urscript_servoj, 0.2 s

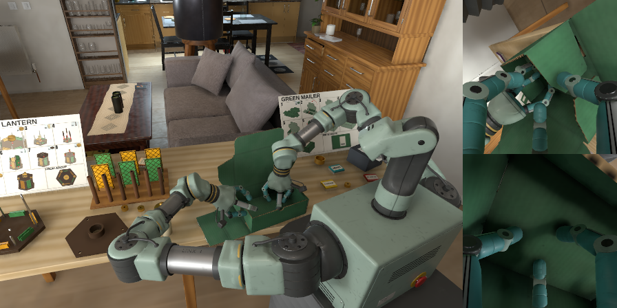R joints 110 13 -124 108 -96 66 159, 439 -36 816, 1 1 -100, 2 100 1, 48, tips 0 -32 145, 27 15 145, -29 16 145. L joints 73 58 -81 113 -72 62 104, 410 110 883, -12 -81 -57, 8 57 -82, 45, tips 0 32 147, 26 -15 147, -26 -15 147. Torso joints 266. Base. Camera -227 502 1605, 74 -37 -56, -44 -90 1
servoj([1.9245, 0.2204, -2.1697, 1.8800, -1.6791, 1.1532, 2.7679]) # right
rq_move(169) # right
set_thumb([0.000, -0.032, 0.145]) # right
set_index([0.027, 0.015, 0.145]) # right
set_middle([-0.029, 0.016, 0.145]) # right
servoj([1.2759, 1.0056, -1.4083, 1.9773, -1.2550, 1.0795, 1.8064]) # left
rq_move(173) # left
set_thumb([0.000, 0.032, 0.147]) # left
set_index([0.026, -0.015, 0.147]) # left
set_middle([-0.026, -0.015, 0.147]) # left
set_torso([0.266])
set_base([0.000, 0.000, 0.0000])

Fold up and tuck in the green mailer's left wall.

servoj([1.9112, 0.2295, -2.1762, 1.8865, -1.6927, 1.1359, 2.7764]) # right
rq_move(154) # right
set_thumb([0.000, -0.037, 0.147]) # right
set_index([0.031, 0.018, 0.146]) # right
set_middle([-0.032, 0.018, 0.146]) # right
servoj([1.3007, 0.8769, -1.4268, 1.9252, -1.2509, 1.1947, 1.6895]) # left
set_index([0.027, -0.015, 0.147]) # left
set_base([0.000, 0.000, 0.0001])
